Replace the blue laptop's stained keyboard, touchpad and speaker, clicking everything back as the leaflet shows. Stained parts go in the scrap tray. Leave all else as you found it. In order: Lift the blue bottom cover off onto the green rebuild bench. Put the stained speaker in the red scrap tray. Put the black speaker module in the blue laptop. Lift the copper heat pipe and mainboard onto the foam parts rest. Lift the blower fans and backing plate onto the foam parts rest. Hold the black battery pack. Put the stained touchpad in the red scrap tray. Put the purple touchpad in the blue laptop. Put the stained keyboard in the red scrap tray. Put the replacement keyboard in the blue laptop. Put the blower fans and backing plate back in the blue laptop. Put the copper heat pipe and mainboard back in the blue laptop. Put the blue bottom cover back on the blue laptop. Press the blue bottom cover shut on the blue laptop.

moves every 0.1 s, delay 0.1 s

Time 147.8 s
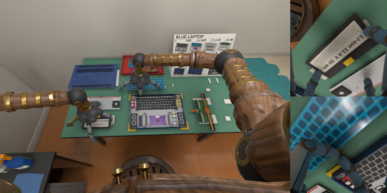C558 R491701390498600500503500400012t500484663i643500660m500515662r357500659e587603356 L424697332500600500400500498143t500583680i616500677m500420679r384500677e339584290 E490558

Rt500498500i503500498r498500499
Rr498500498
hold
hold
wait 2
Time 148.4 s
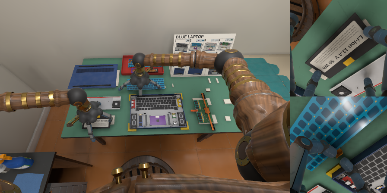C558 R491701390498600500503500400018t500482663i646500657m500519663r355500658e587603356 L424697332500600500400500498143t500583680i616500677m500420679r384500677e339584290 E490558

R500500499
R501502499
R501503498
R502505498
R502506498500500501500
R502506499m500502502
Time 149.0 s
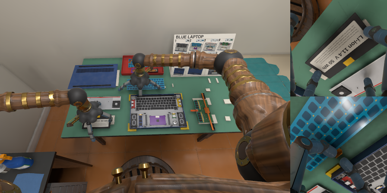C558 R491701389498600499503499400016t500482663i646500657m500517661r355500658e587604356 L424697332500600501400500498143t500583680i616500677m500420679r384500677e339584290 E490558

R501506500501500500500m500503503
hold
Rm500503504
R502505499501500500500m500503504
